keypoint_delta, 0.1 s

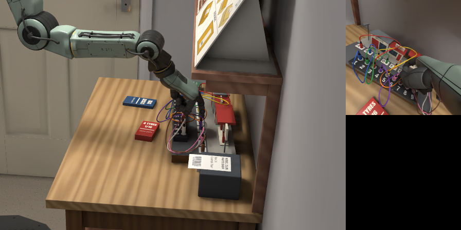R 57 779 1616, -13 98 14, 99 13 1, 0, tips 42 93 113, 38 132 145, 7 48 77, -14 45 71. Camera 866, 2 44 90, 100 -5 0

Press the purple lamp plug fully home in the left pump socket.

R501502495498500500498500500t500500500i500498500m500500500r500500500
